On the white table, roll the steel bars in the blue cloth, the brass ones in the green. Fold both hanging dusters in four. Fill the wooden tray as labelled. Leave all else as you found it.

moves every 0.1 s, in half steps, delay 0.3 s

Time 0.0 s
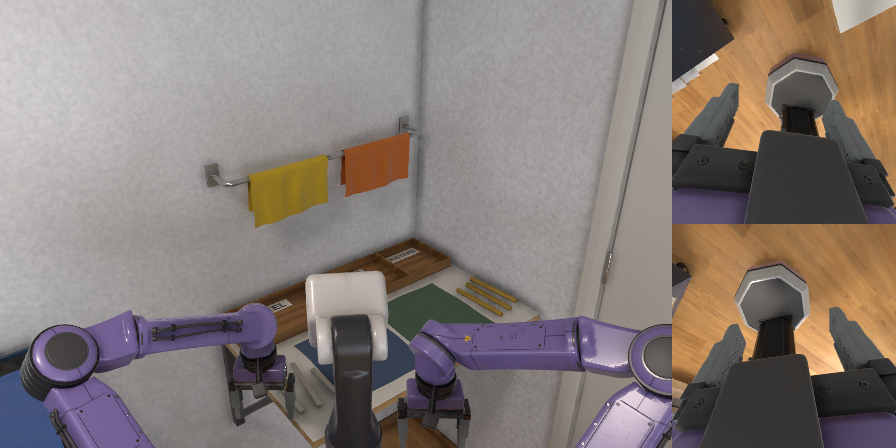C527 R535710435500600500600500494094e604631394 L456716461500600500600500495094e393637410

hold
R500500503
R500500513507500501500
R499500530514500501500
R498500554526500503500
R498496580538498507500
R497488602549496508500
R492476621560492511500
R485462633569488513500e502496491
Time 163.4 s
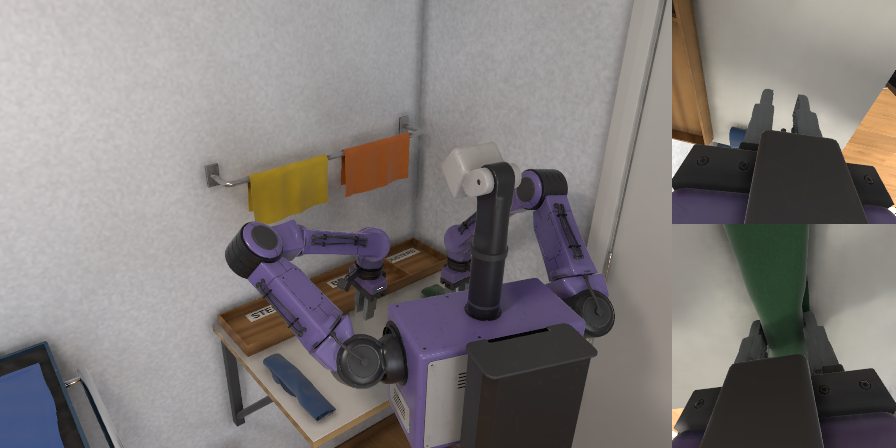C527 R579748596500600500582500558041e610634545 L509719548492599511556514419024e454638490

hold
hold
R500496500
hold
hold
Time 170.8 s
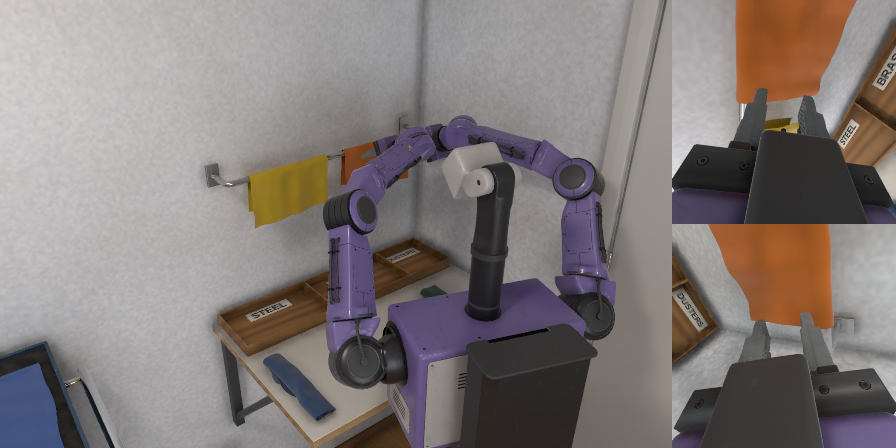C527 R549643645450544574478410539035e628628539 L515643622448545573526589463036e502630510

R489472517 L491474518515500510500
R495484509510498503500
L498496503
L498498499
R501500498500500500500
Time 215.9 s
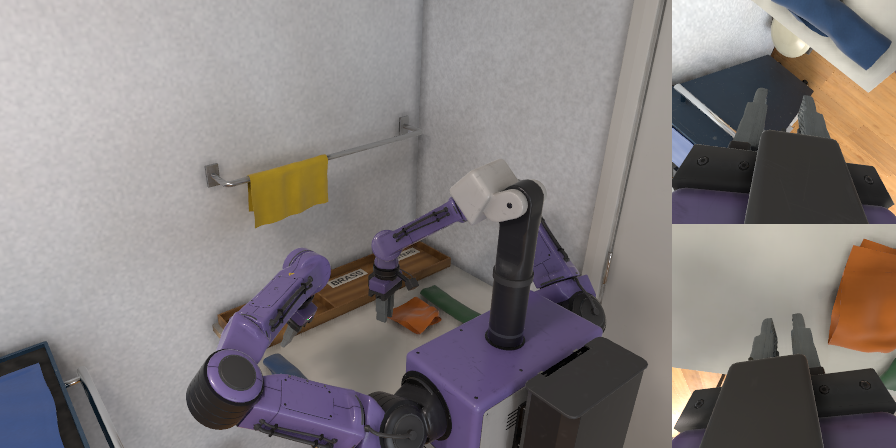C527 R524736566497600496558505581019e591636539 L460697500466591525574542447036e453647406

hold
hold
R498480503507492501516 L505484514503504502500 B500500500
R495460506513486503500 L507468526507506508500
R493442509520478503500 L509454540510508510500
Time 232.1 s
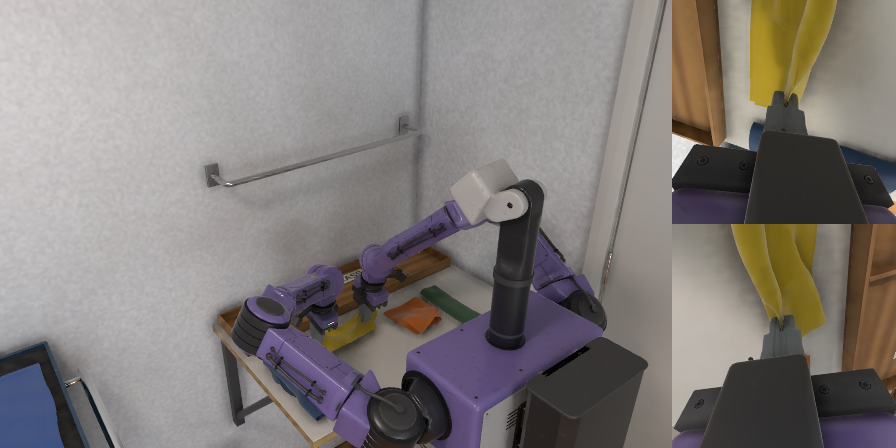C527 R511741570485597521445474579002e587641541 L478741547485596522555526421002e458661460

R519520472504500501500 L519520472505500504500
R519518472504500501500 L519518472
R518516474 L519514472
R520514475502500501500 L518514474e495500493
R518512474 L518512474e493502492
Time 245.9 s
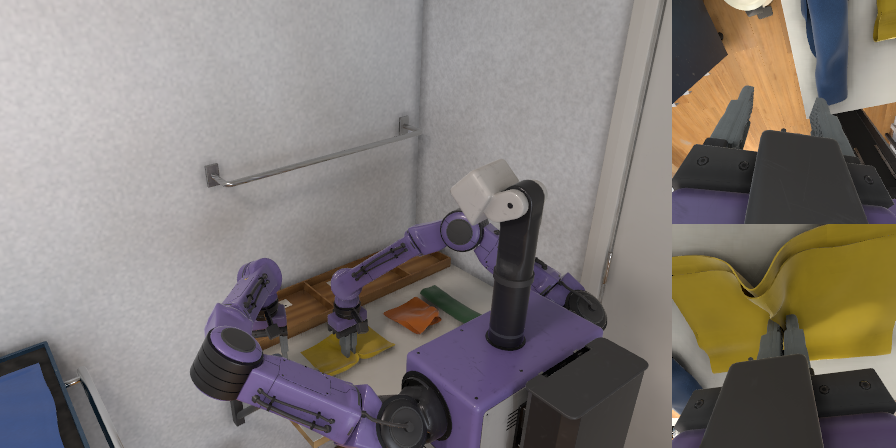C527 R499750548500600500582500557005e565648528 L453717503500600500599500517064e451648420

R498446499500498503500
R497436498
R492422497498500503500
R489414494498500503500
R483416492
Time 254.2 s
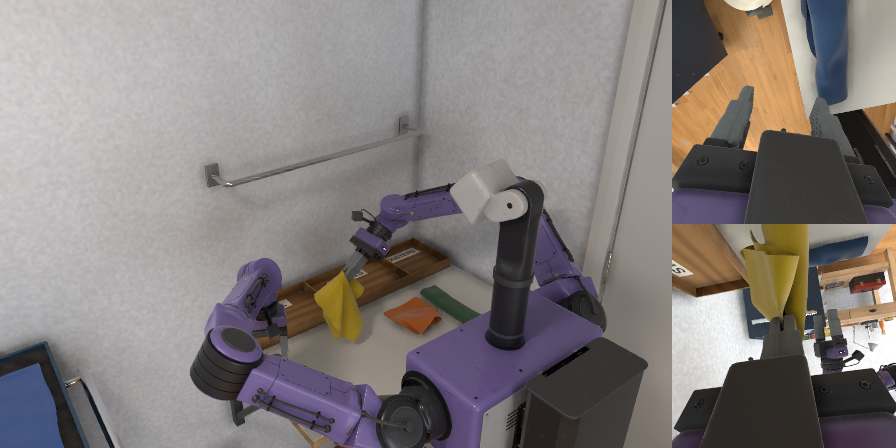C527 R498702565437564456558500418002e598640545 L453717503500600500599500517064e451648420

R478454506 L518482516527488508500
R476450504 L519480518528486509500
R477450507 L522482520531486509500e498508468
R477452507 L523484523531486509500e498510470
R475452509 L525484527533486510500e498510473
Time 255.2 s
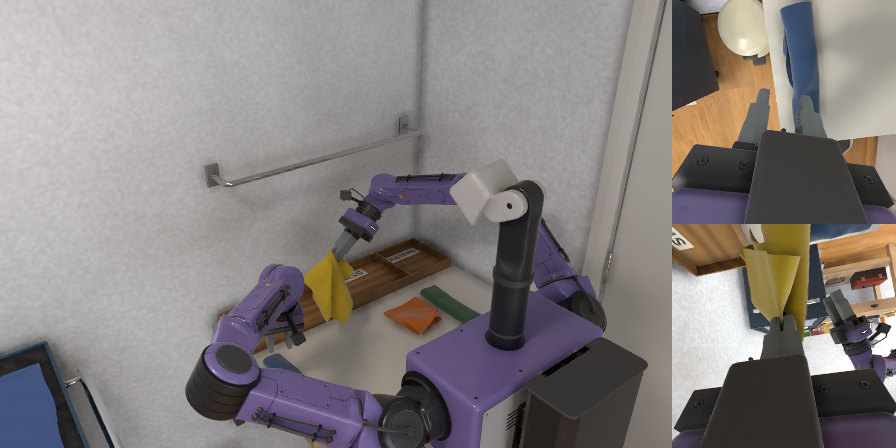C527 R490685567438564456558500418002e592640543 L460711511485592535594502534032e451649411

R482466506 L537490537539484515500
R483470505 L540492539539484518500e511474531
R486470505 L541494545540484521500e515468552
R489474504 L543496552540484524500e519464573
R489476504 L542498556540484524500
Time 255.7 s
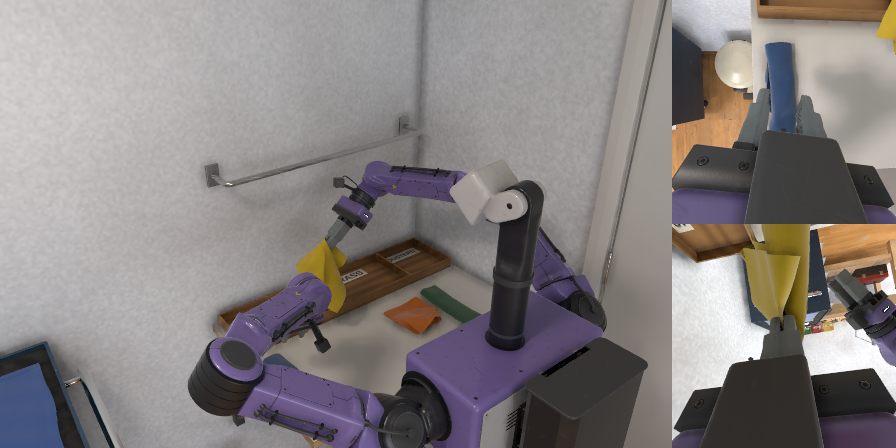C527 R486678568438564456558500418002e587642542 L467709518472580554589502545032e453645413

R489478504 L543500559539484525500
R489480504 L541502558536486523500
R490482503 L540502559534488522500
R493486502 L537504557532488520500
R494488501 L535504553531488519500
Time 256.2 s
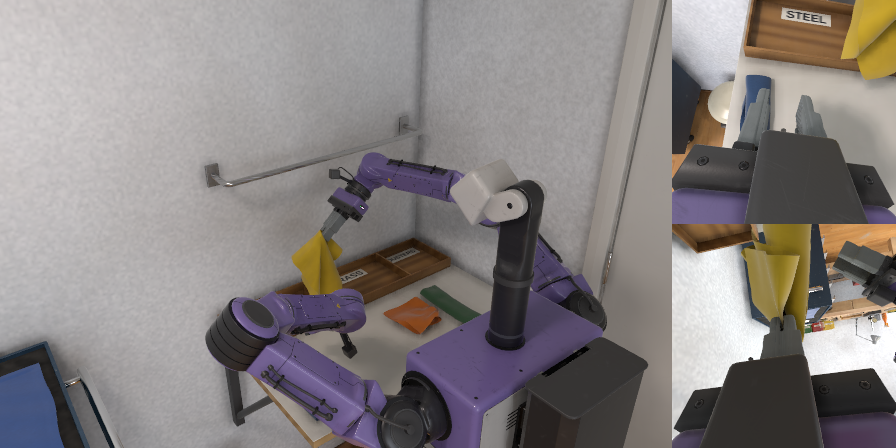C527 R484673569438564456558500418002e584644541 L476709530451554568583503556032e459637432

R497490500 L533506549528490517500
R497494500 L531506547524490514500
L529508543522492514500
R497498500 L528508539520492513500
L521504529
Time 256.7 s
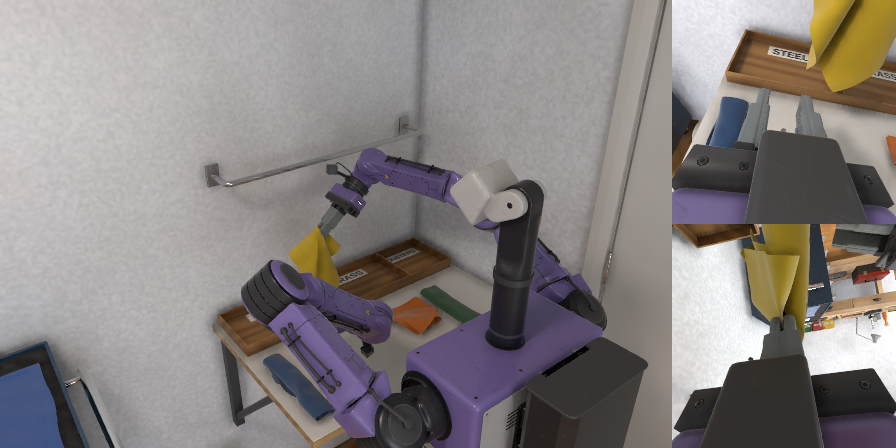C527 R483671570437564456558500418002e582645541 L483710541440533573577501563032e470637454

L512502514
hold
L500500497502500501500
hold
L500500500
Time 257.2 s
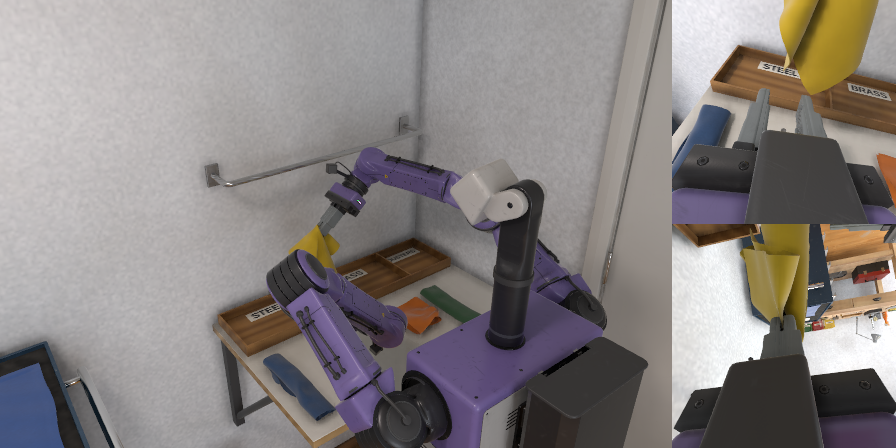C527 R482671570437564456558500418002e581645541 L486711546437525573576500565032e476639464

hold
hold
hold
hold
hold
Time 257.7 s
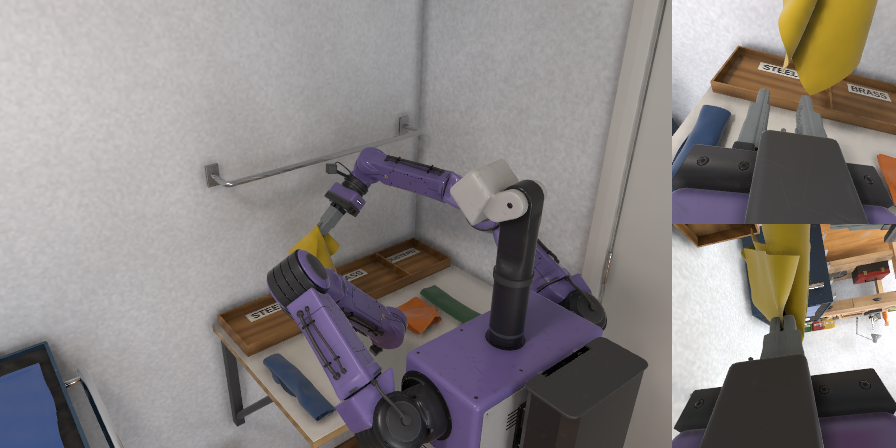C527 R482671570437564456558500418002e581645541 L486711546436524573576500565032e477639464

hold
hold
hold
hold
hold
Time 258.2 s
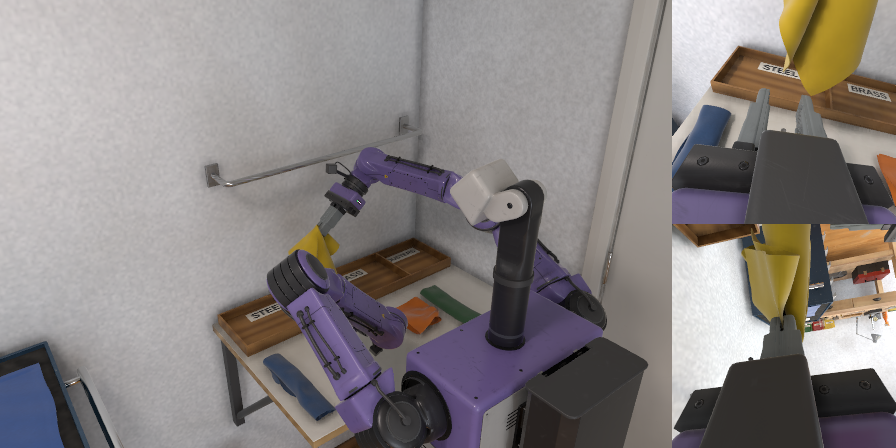C527 R482671570437564456558500418002e581645541 L486711546436524573576500565032e477639464

hold
L495498506e493506499
L489498514e490508500
L484498520
L480498522
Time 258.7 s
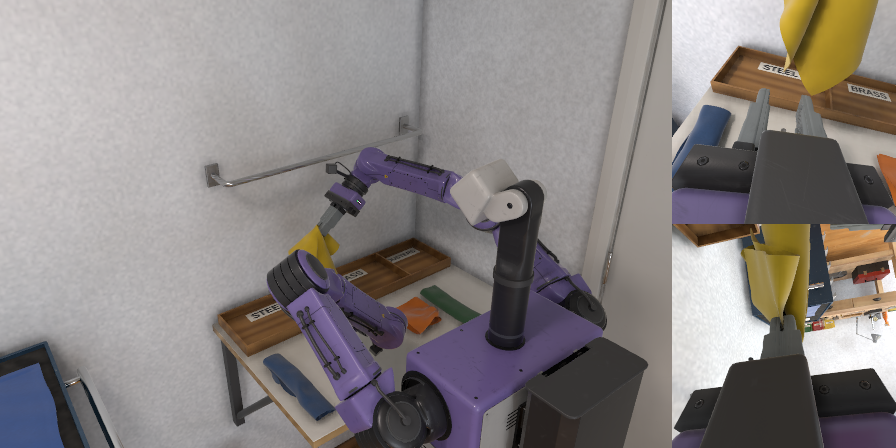C527 R482671570437564456558500418002e581645541 L486711546436524573576500565032e476640464

L480498522
L479498524
L478498528
L477498530
L475496531
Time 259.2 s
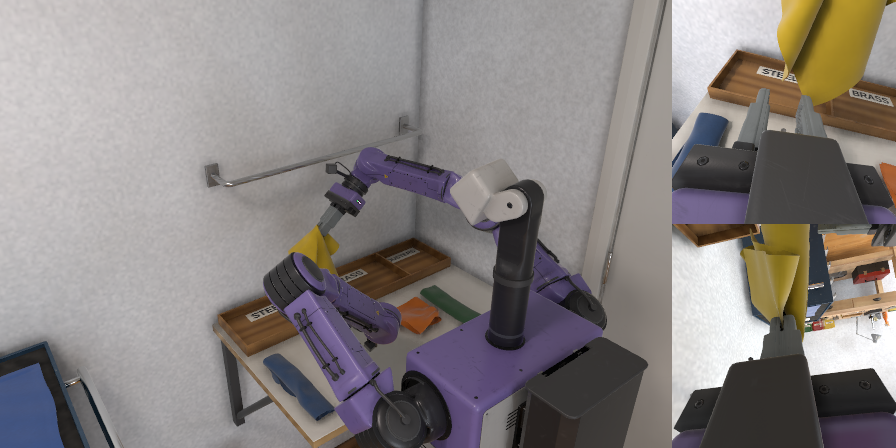C527 R482671570437564456558500418002e581645541 L482711551436524573576500566032e475641464

L477496530
L477496526
L480498522
L482498519
L486498517
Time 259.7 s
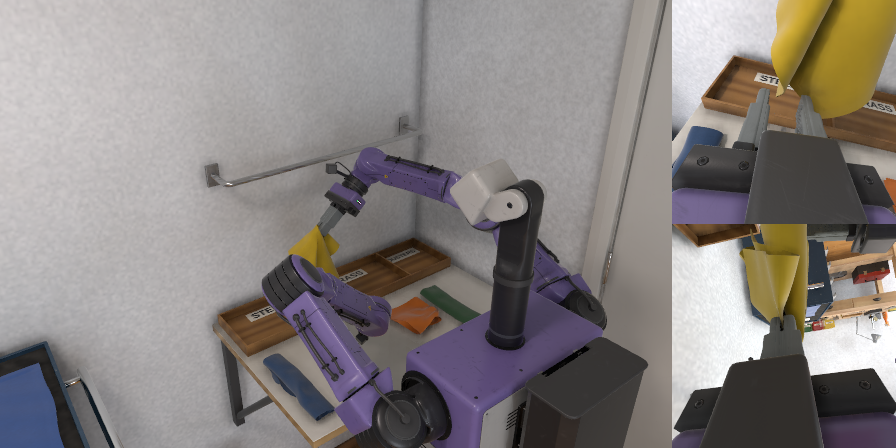C527 R482671570437564456558500418002e581645541 L477710556436524573576500566032e474642465

L490498513
hold
hold
hold
L498500499500500500468
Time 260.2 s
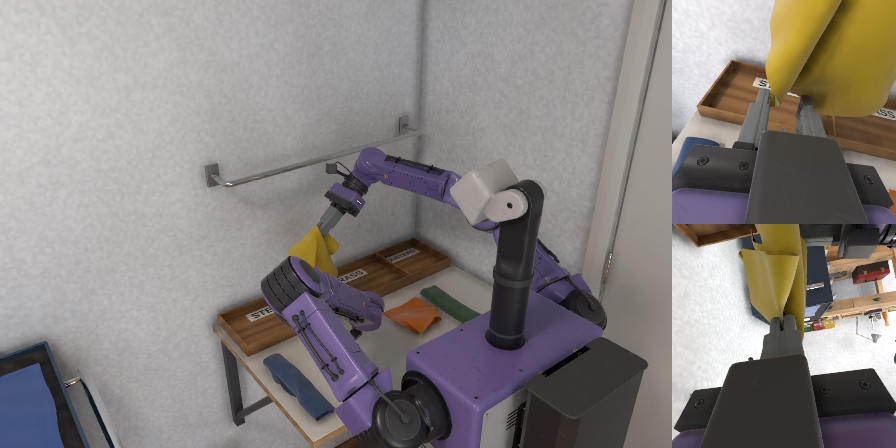C527 R482671570437564456558500418002e581645541 L474710560436524573576500565032e473643465

L498500496
L495500493
L495500493
L494500495
L494500495
hold
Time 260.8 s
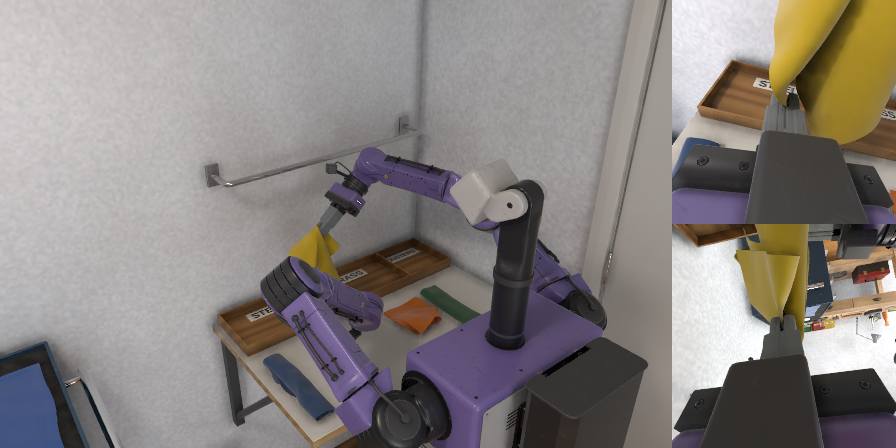C527 R482671570437564456558500418002e581645541 L474710559436524573576500565002e473643465

hold
hold
hold
hold
hold
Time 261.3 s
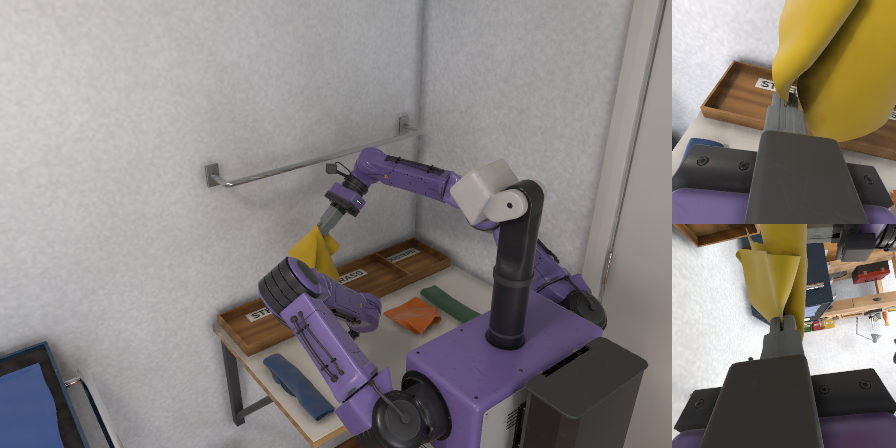C527 R482671570437564456558500418002e581645541 L473710559436524573576500565002e472643464

hold
hold
hold
hold
hold
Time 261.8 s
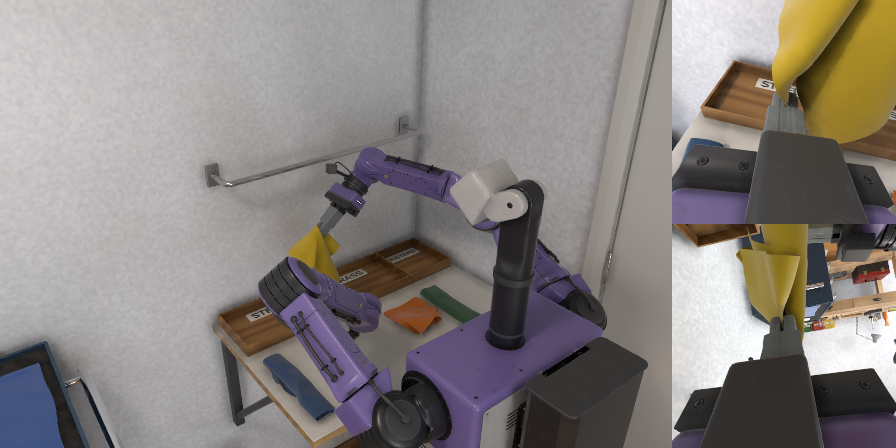C527 R482671570437564456558500418002e581645541 L473710559436524573576500565002e472643464

R501500498 L490490487493506499500e481490472
R501502498 L480480474486514502500
R502504497 L471470462479520501500
R501504496 L471466459478524503500
R501504496 L472466461476524501500
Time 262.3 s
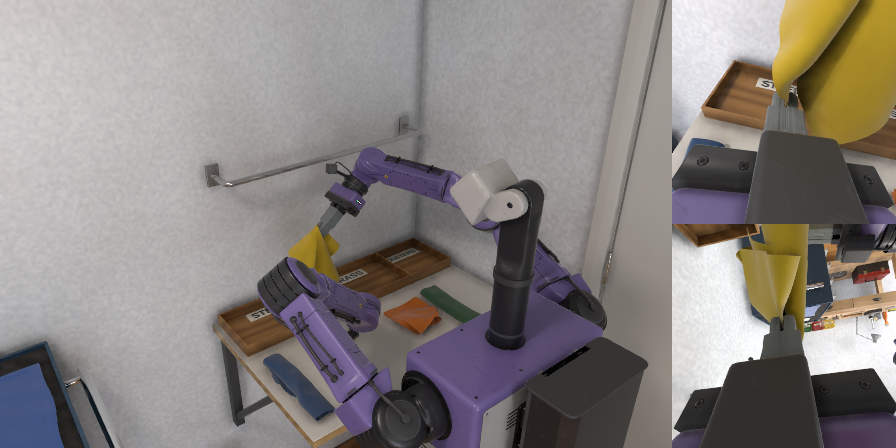C527 R483671570437564456558500418002e581645541 L471708556439527575578503562002e470642461

R502506497 L476466463476524501500
R504508498 L478464467476524501500
R504508498 L481462470475526503500
R502508497 L484458475473528505500
R502508497 L488456480472528506500
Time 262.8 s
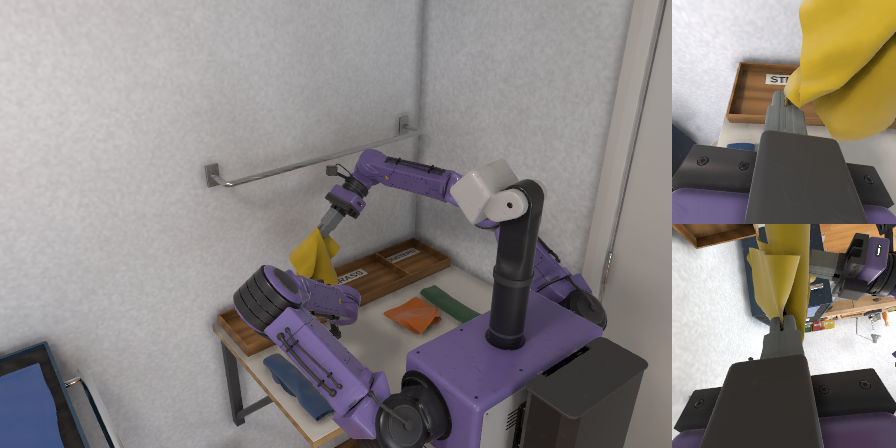C527 R483672569437564456558500418002e582644541 L465701549452540578587514546002e464635442

R504510498499502502500 L491454485474528510500
R507512498 L491450488475530513500
R508514499 L494448488475530516500e529472457
R508516499499500502500 L493444489474532517500e516484460
R510516500 L496444489474532517500e496502463
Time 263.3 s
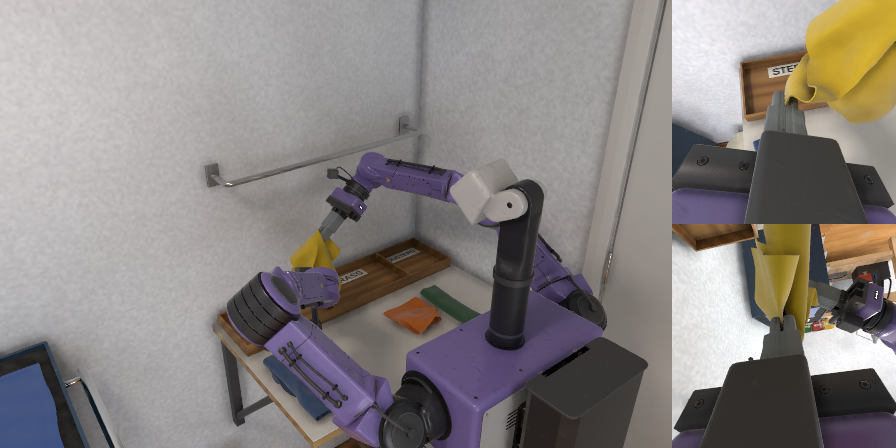C527 R483674568437564456557500418002e584643541 L463693545464551578593525527002e467628428

R510518500499500502500 L496440492472534519500e476518469
R510516500499500502500 L498438493471536518500e467526477
R508516499498500503500 L499438492470536519500e467528487
R510512497 L501438493470536519500
R508510496 L502440494471536518500
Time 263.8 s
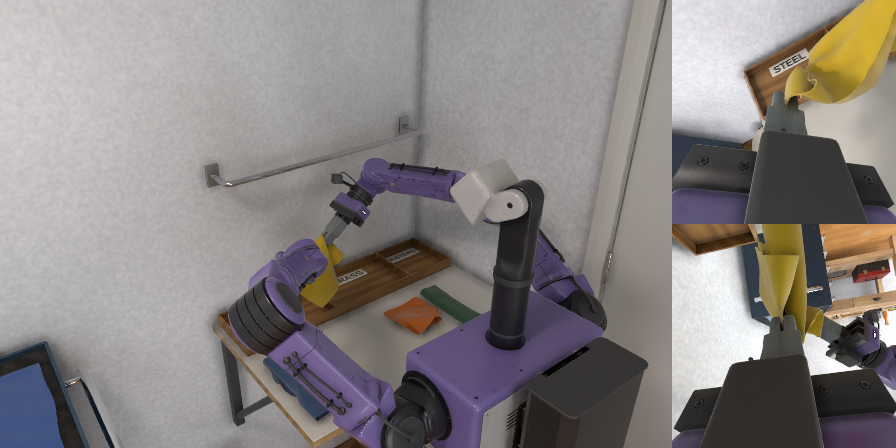C527 R485677568436563455557500418002e587642542 L462681543475562575592539500002e467628421

R507506495499500502500 L507440498472534516500
R507504495498500503500 L510442500475534516500
R504502495 L513444503476532514500
R505500497498500503500 L515448507479530514500
R504500495498500503500 L518450509481528511500
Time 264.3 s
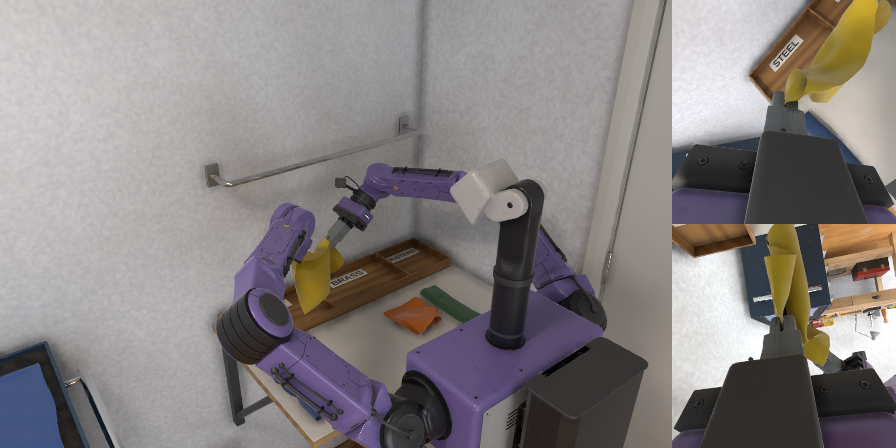C527 R487680567435561454557500418002e590641543 L463667542485574565582547466002e463631422

R504500495498500503500 L518454509481526511500
R502500494498500503500 L520456510484524510500
R504500495498500503500 L518460509484522510500
R504500495 L518462509485520509500
L518464509487520507500
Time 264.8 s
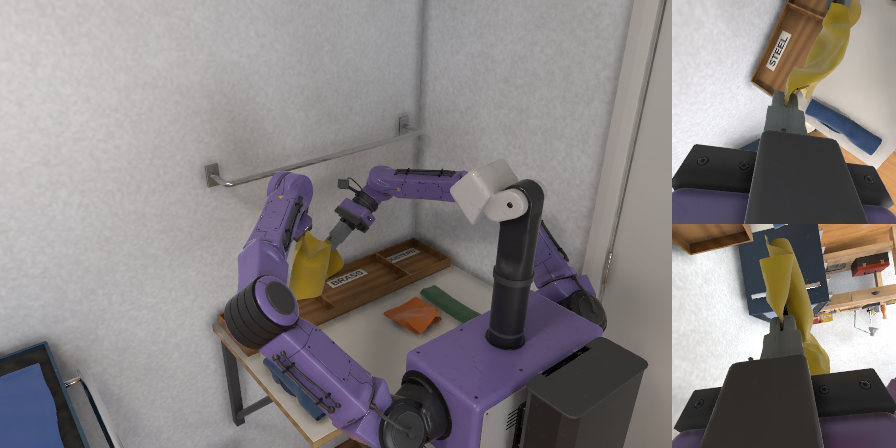C527 R487680566434559453557500418002e592640543 L466657544490582557569547445002e466629430

R502500497499500502500 L512476507491514505500
L508486503
hold
hold
hold
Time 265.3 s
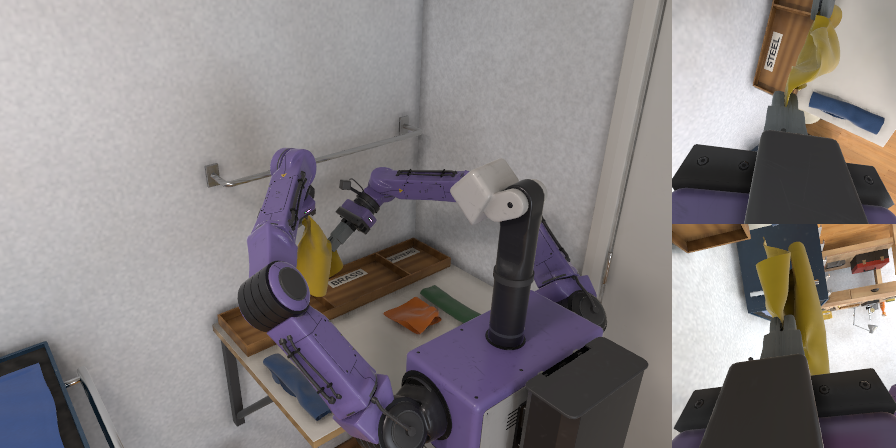C527 R488680566433557453557500418002e593640544 L469652545492585551561545435002e469628436

L500500500
hold
hold
hold
hold
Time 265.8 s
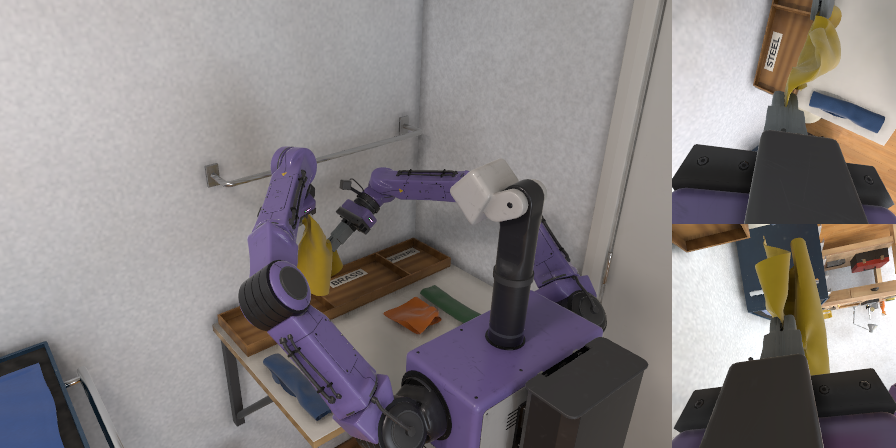C527 R488680566433557453557500418002e593640544 L469652545492585552561545435002e470628436

hold
hold
hold
hold
hold
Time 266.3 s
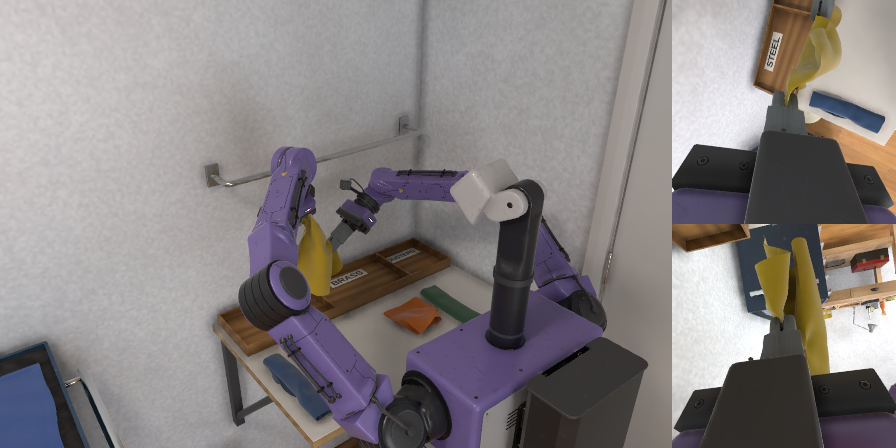C527 R488680566433557453557500418002e593640544 L469652545492585552561545435002e470628436

hold
R500500500500500500534
R502496501
R503494502
R506494505
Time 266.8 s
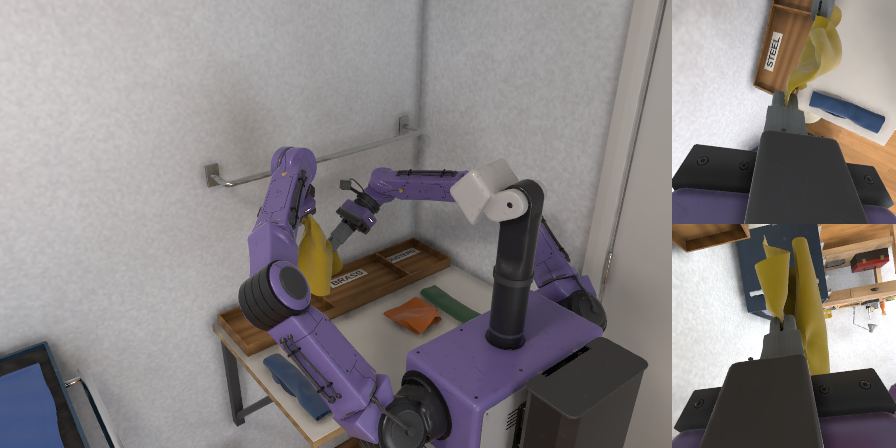C527 R488680566433557453557500418023e593640544 L469652545492585552561545435002e470628436

R511496506
R517498511
R524500514499500502500
R540506524496500505500
R552514528495500506500
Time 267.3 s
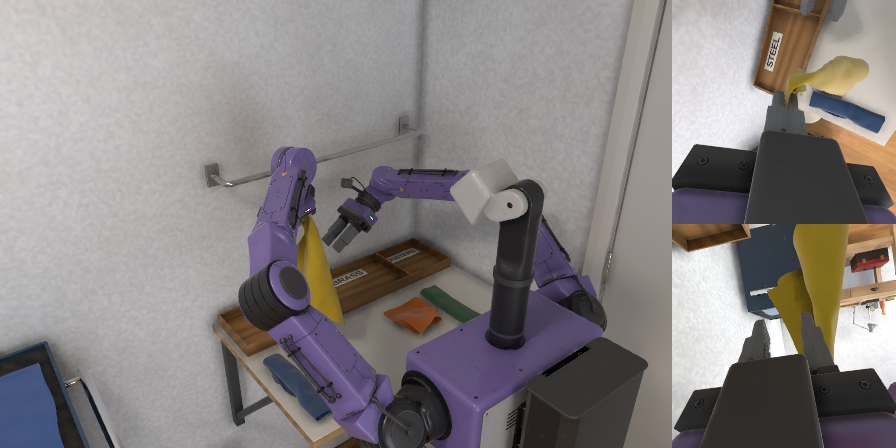C527 R489679567433557453558500418036e594640544 L469652545492585552561545435002e470628436

R553524526494500508500
R546530519494500511500
R531540509493500512500
R522548502491500511500
R514552498493500509500
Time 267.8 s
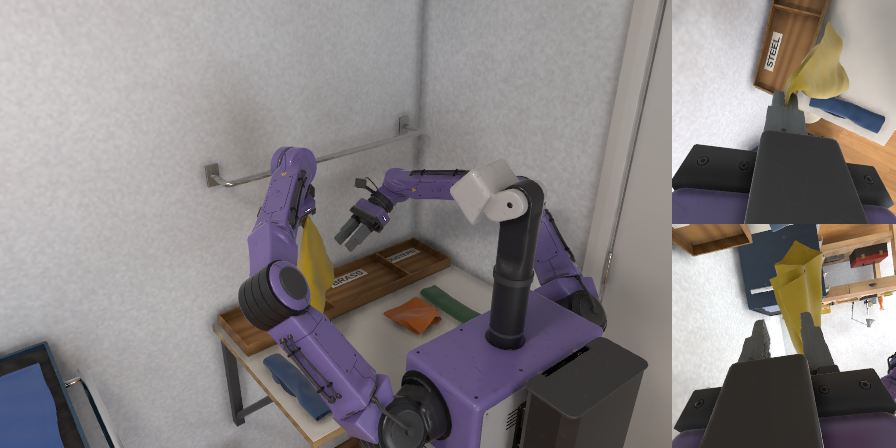C527 R499683572430552451557500418036e602641547 L469652545492585552561545435002e470628436

R512554497493500509500
R508552496494500508500
R507550495495500506500
R504534495496500505500
hold
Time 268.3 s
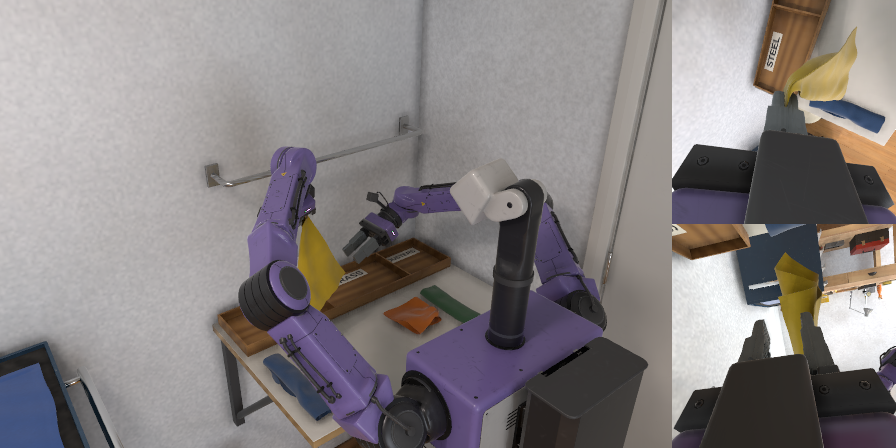C527 R502692572427544449557500418036e607646551 L469652545492585552561545435002e470628436

hold
hold
hold
R500500500
hold
